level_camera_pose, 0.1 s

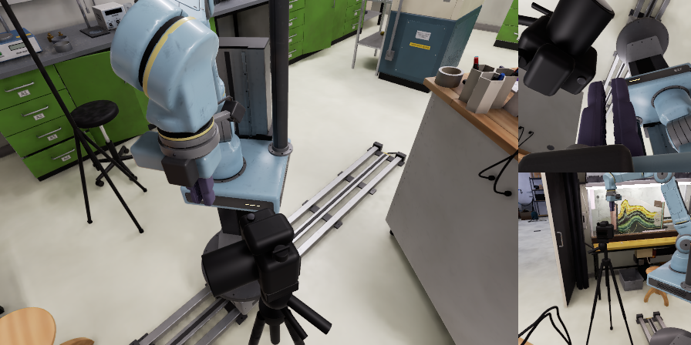R -92 293 281, 0 100 0, -96 0 29, 7. Base. Camera 1565, -4 67 74, 100 6 0
R477573320500600500404500529007 B500500500

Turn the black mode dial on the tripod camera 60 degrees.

R479574319500600500406500534008
